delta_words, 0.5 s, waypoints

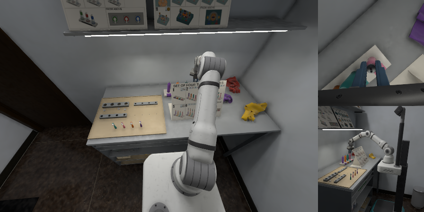R 335 606 796, 16 96 24, 85 -1 -53, 17. Base. Camera 759, 0 77 63, 100 0 0

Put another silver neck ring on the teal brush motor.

R near 1 tipaway 0 open 13
